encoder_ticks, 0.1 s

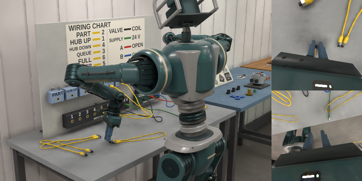R joints 106 75 -96 125 -69 105 -128, 299 -306 277, -26 0 -96, 1 -100 0, 28. L joints 86 26 -122 109 -112 74 -21, 378 141 31, 9 24 -97, 92 -38 -1, 12. Torso joints 493. Base. Camera -870 1281 723, 66 -71 -26, -73 -68 -1
3259,2898,955,3466,1266,3245,589,28,3026,2341,660,3292,773,2885,1808,12,493,0,0,2048

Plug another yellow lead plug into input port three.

3260,2898,955,3466,1266,3245,590,28,3008,2332,654,3275,758,2875,1811,12,493,0,0,2048
